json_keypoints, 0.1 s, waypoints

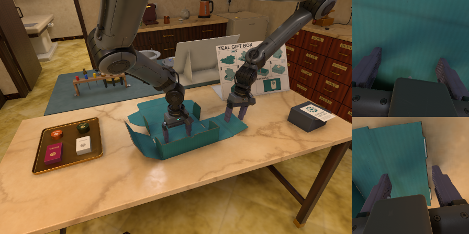R 205 -252 831, 6 15 -99, -34 -92 -17, 70. L 316 10 815, 0 0 -100, -35 -94 0, 94. Base. Camera -209 485 1402, 61 -55 -57, -69 -72 -4
{"right": {"points": [197.2, -270.4, 949.1, 220.1, -210.3, 838.2, 189.0, -293.6, 823.3]}, "left": {"points": [315.6, 10.6, 934.8, 296.2, -42.9, 814.9, 335.8, 63.7, 814.8]}, "base": [0.0, 0.0, 0.000]}

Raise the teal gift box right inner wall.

{"right": {"points": [196.9, -269.0, 939.6, 221.0, -206.9, 830.1, 190.1, -289.8, 813.3]}, "left": {"points": [312.5, 13.4, 925.8, 292.4, -40.8, 806.2, 331.9, 65.9, 805.4]}, "base": [0.1, 0.1, 0.001]}
